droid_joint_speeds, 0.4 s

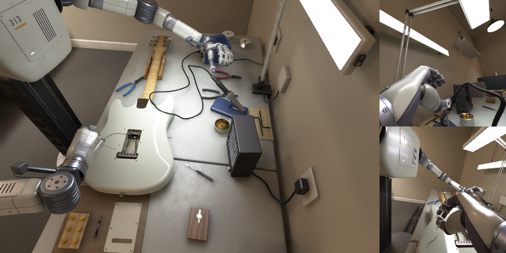R joints 45 66 -58 96 147 -81 -66, 381 -221 166, -49 49 -72, 11 86 50, 9, tips 16 33 124, 25 57 125, 6 57 125, -10 43 55, -22 42 51. L joints 56 43 -73 47 17 63 82, 688 250 168, 30 -90 -32, -51 13 -85, 42, tips 15 -18 125, 21 -75 125, 4 -75 125, -12 -76 122, -27 -78 109. Torso joints 641. Base. Camera 806 -482 716, -19 58 -79, 95 31 0

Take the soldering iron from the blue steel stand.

[0.01, -0.02, 0.00, -0.01, -0.01, 0.00, 0.02, 1.00, 0.000, 0.000, 0.000, 0.000, 0.000, 0.000, 0.000, 0.000, 0.000, 0.000, 0.000, 0.000, 0.000, 0.000, 0.000, 0.00, -0.05, 0.00, -0.10, 0.00, 0.05, 0.01, 0.56, 0.000, 0.000, 0.000, 0.000, 0.000, 0.000, 0.000, 0.000, 0.000, 0.000, 0.000, 0.000, 0.000, 0.000, 0.000, -0.001, 0.000, 0.000, 0.000]
